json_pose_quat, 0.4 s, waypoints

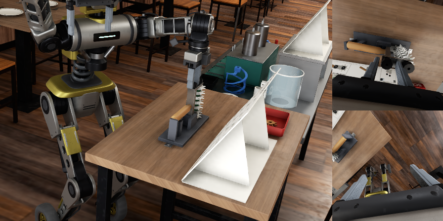R 445 -260 365, 0 0 -100, 0 -100 0, 110. L 531 99 168, 0 0 -100, -43 90 0, 42. Base. Camera 1616 -908 741, -70 58 -42, 60 79 10
{"right": {"position": [0.445, -0.260, 0.365], "rotation": [0.000, -1.000, 0.000, 0.000], "gripper": 0.110}, "left": {"position": [0.531, 0.099, 0.168], "rotation": [0.001, -0.223, 0.975, -0.002], "gripper": 0.042}, "base": [0.000, 0.000, 0.000]}

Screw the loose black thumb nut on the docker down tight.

{"left": {"position": [0.516, 0.102, 0.226], "rotation": [0.001, -0.225, 0.974, -0.002], "gripper": 0.080}}
